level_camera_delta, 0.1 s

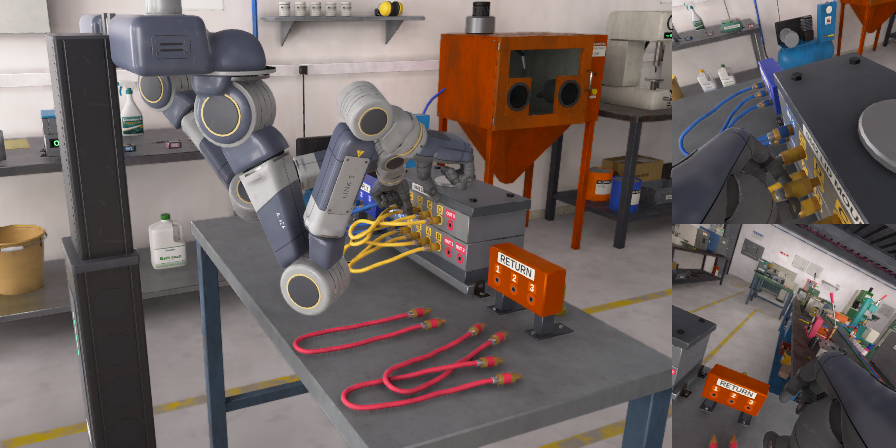R 187 279 1053, 24 91 35, 90 -34 28, 20, tips 15 23 125, 15 71 126, 6 43 74, -10 40 66, -21 40 59. L 167 452 1511, 43 88 19, 40 0 -91, 4, tips 15 -33 124, 16 -59 125, 7 -45 63, -10 -43 56, -22 -42 51. Base. Camera 1445, 0 31 95, 100 0 0

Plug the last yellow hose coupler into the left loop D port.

R500500500t499501500i500500500m500500500r500500499l500500500 L504501500500496500496t503466484i507533482m500500500r500500499l501500500 B500500500
